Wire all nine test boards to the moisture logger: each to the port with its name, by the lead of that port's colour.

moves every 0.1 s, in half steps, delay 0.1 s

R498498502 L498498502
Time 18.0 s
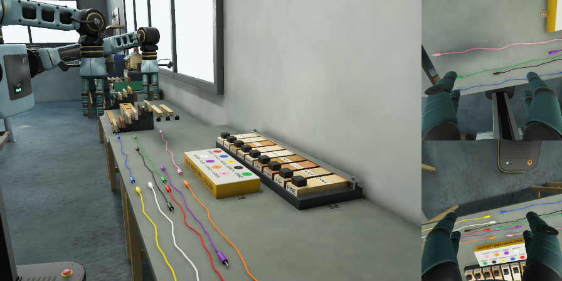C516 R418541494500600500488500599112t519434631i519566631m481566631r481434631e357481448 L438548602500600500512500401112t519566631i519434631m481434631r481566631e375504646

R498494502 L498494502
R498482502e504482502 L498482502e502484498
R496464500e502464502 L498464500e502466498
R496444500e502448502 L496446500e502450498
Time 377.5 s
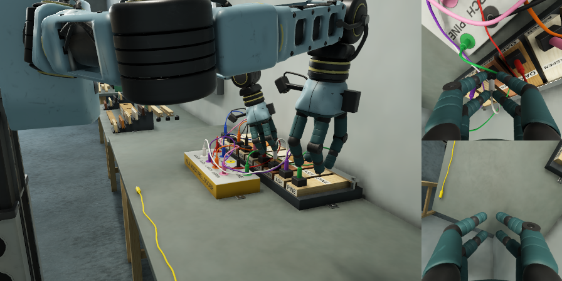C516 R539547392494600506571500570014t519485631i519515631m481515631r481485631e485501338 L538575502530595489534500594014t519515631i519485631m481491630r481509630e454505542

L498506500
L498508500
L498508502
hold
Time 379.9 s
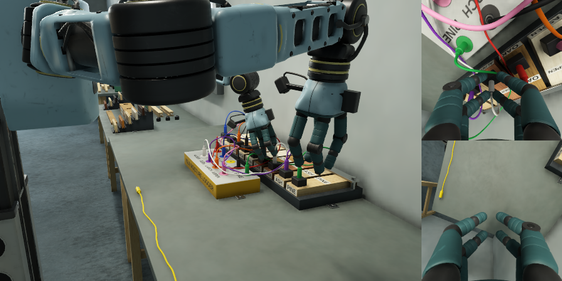C516 R539547392494600506571500570014t519485631i519515631m481515631r481485631e485501338 L538579502531594489534500594014t519515631i519485631m481491629r481508629e454507542

Lm500510496
hold
L498496502
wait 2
Lm500494501r500508501
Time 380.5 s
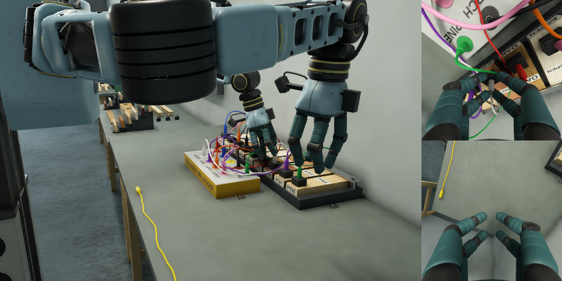C516 R539547392494600506571500570014t519485631i519515631m481515631r481485631e485501338 L538578502530595489534500594014t519515631i519485631m481490630r481508630e454507542

L498496500m500493502r500510502
L498486500m500492502r500510502e500488500
L496472500m500496501r500504501
L496446502m500499500
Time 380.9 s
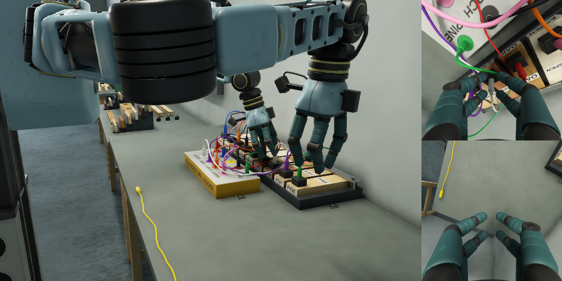C516 R539547392494600506571500570014t519485631i519515631m481515631r481485631e485500338 L538577502530595489534500594014t519515631i519485631m481484632r481517631e454506542

L496420502m500501499r500498499
L494398503502490502500r500498500
Re504498502 L487386505501478506500e498444504
L466392523501460510500m500501500r500499500e487440515
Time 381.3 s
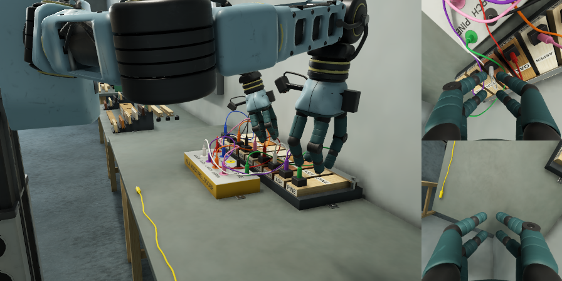C516 R539547392494600506571500570014t519485631i519515631m481515631r481485631e485500338 L538563502530595490531500595014t519515631i519485631m481484631r481516631e454501543

L444404543501448512500e471442529
L426428561501440514500
R493498505500500500500 L419446571501438514500
R484498517506504505500 L417466572498436516500
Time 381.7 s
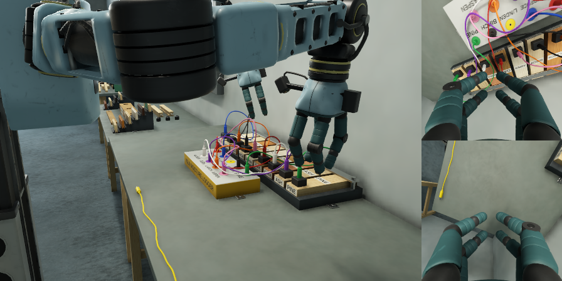C516 R539547392494600506571500570014t519485631i519515631m481515631r481485631e485500338 L529548510526597499502500600014t519515631i519485631m481485631r481515631e449491548

R473496534513508511500 L419476573498436516500
R459494550522512520500 L423484571497436516500
R448492563530516527500 L425488569495436516500e453490532
R441492569537520532500 L427492569493436515500e449492531
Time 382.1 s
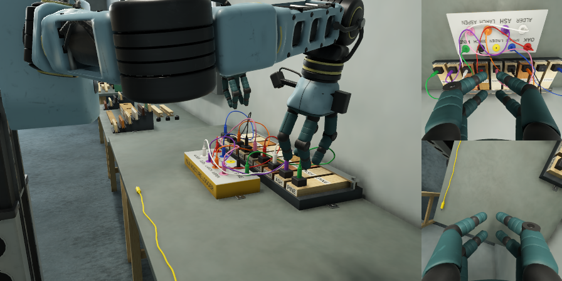C516 R534546398487598515574500567014t519485631i519515631m481515631r481485631e485500338 L515544522517598505465501594014t519515631i519485631m481485631r481515631e440488556

R439492569543522534500 L427496569493436515500
R439494567545522534500 L427498571493436513500
R439494567547522535500 L427498573491436513500
R442496565549524533500 L427500575489436511500
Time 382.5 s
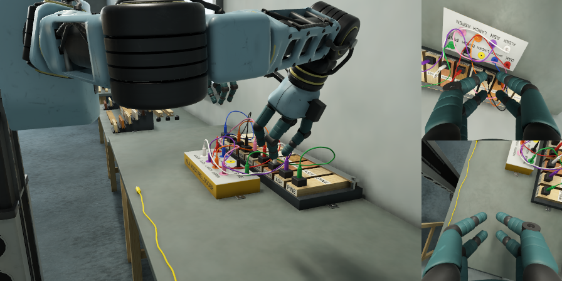C516 R524545411472587540582500557014t519485631i519515631m481515631r481485631e483502337 L503543534507600505433501575014t519515631i519485631m481485631r481515631e431487561

R442498565551524531500 L426500579489436511500
R440504565552524529500 L424502581487436509500
R438508564552524527500 L422504583487438509500
R438516562548522523500 L422508583487440507500
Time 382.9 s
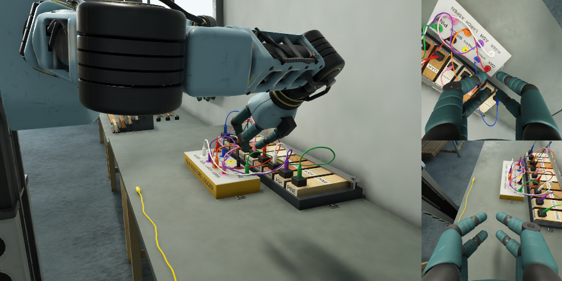C516 R514545423466566567589500545014t519485631i519515631m481515631r481485631e478502333 L491543547500600499410501544014t519515631i519485631m481485631r481515631e418490567

R442524557544520518500 L424512581489446505500e420514513
R454532544537518516500 L437518568492456503500e433512508
R467538529529514511500 L453522550494468501500e451510503
R483530514518508506500 L473518528498482502500
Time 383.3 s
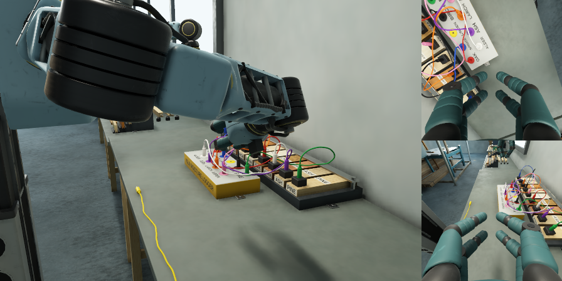C516 R505548432468543584594500535014t519485631i519515631m481515631r481485631e474503331 L479545560499600492401501515014t519515631i519485631m481485631r481515631e404492569

L487510513500492502500
hold
L498500500
hold
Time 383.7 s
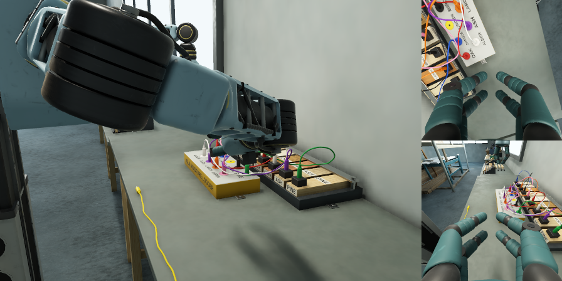C516 R504551434470538587594500533014t519485631i519515631m481515631r481485631e474504331 L477547563499600491400500510014t519515631i519485631m481485631r481515631e400493570

hold
hold
R498500500
hold
R496500500
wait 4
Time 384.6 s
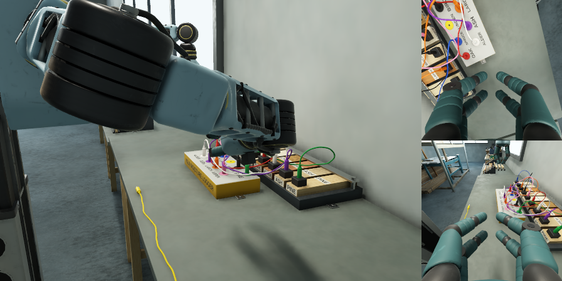C516 R503552434470538587594500533014t519485631i519515631m481515631r481485631e474504330 L477547563499600491400500510014t519515631i519485631m481485631r481515631e401493570

hold
Re496512502
hold
Re492522499
R498498498502500500500
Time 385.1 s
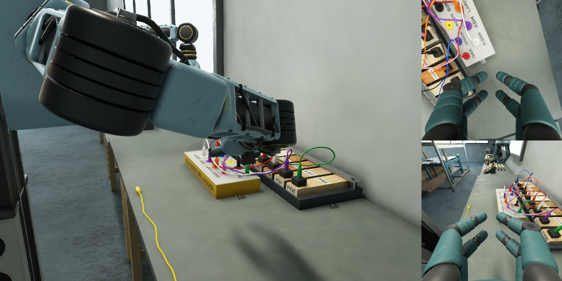C516 R503552434470538587594500533014t519485631i519515631m481515631r481485631e473505330 L477547563499600491400500510014t519515631i519485631m481485631r481515631e401494570

R498500498e490528499
Re490526499
Re488536501
Re484540500
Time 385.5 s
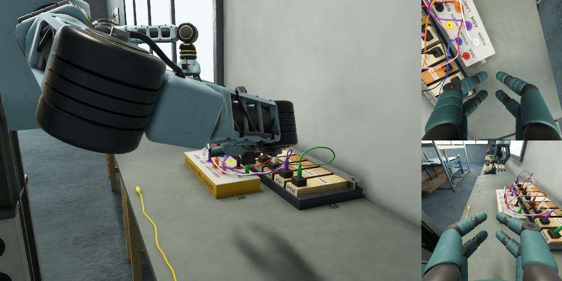C516 R503552434469537587594500533014t519485631i519515631m481515631r481485631e472509330 L477547563499600491400500510014t519515631i519485631m481485631r481515631e401494570

Re480554504
R498498500e473568508
Re469580513
Re475566514
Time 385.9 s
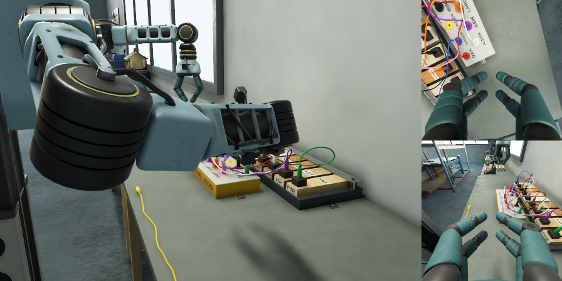C516 R503552434469537587594500533014t519485631i519515631m481515631r481485631e469517331 L477547563499600491400500510014t519515631i519485631m481485631r481515631e401494570

R500500498
hold
hold
hold
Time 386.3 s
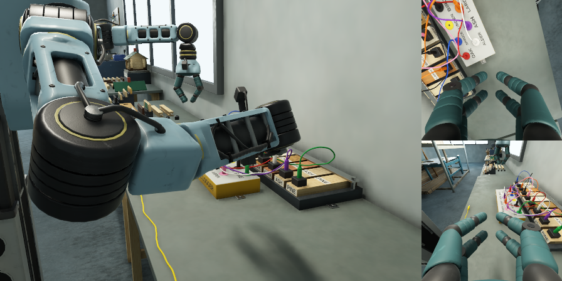C516 R504552434469537588594500533014t519485631i519515631m481515631r481485631e466525332 L477547563499600491400500510014t519515631i519485631m481485631r481515631e401494570

hold
B500501500
B499508500
B497519500
B496531501
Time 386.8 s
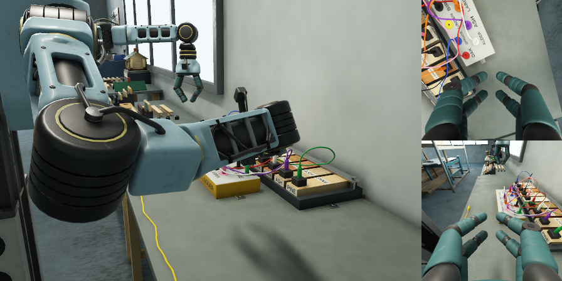C516 R503552435469537588594500533014t519485631i519515631m481515631r481485631e465525333 L476547564499600492400499510014t519515631i519485631m481485631r481515631e400494570

R491496509 B494541501
B493550501
B492557501
B492561501
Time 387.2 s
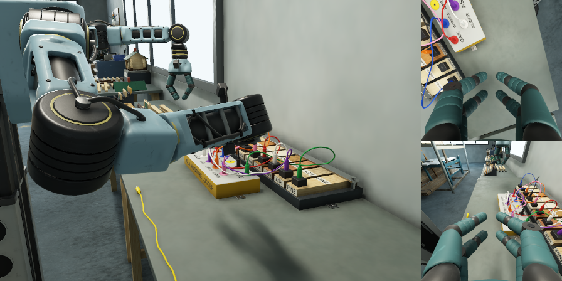C516 R494552452469537588594500533014t519485631i519515631m481515631r481485631e458525348 L467547581499600491400500509014t519515631i519485631m481485631r481515631e392494585

B491563501
B491563501
B492561501
B493556501
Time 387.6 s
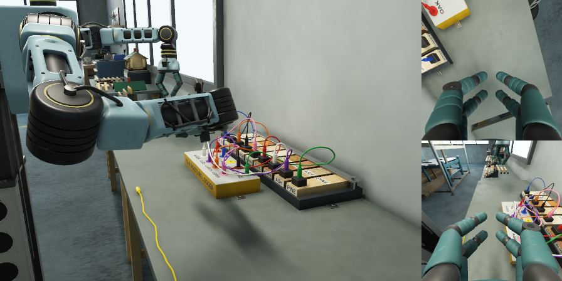C516 R481552477469537587594500533014t519485631i519515631m481515631r481485631e445525372 L454547606499600491400500509014t519515631i519485631m481485631r481515631e379494609

B493549501
B494541501
B496530500
B498519500
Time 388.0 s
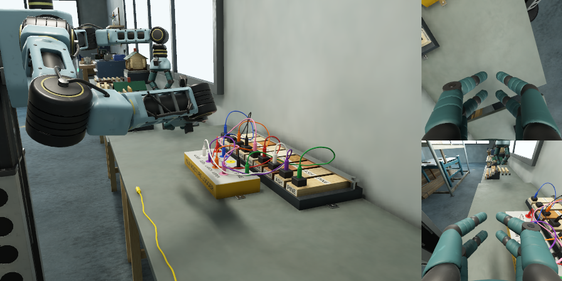C516 R472551495469538587594500534014t519485631i519515631m481515631r481485631e435525391 L444547624499600491400500509014t519515631i519485631m481485631r481515631e369494628

hold
hold
hold
hold
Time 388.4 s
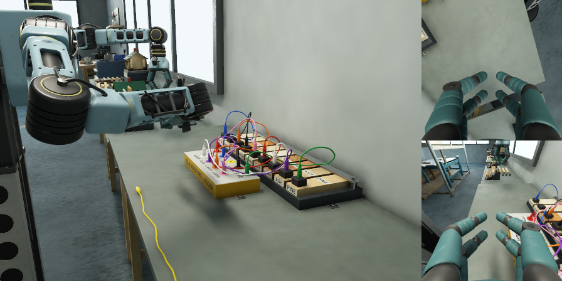C516 R471552497469537587594500534014t519485631i519515631m481515631r481485631e433525395 L443547626499600491400500509014t519515631i519485631m481485631r481515631e367494632

hold
hold
hold
hold
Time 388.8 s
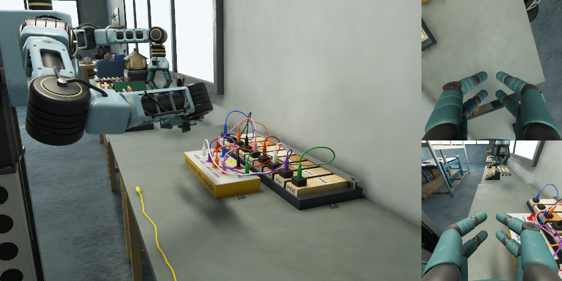C516 R470552497469537587594500534014t519485631i519515631m481515631r481485631e433525395 L442547626499600491400500509014t519515631i519485631m481485631r481515631e366494632

hold
R479500490502500500500
R454500482
R422500471506500501500e429490469
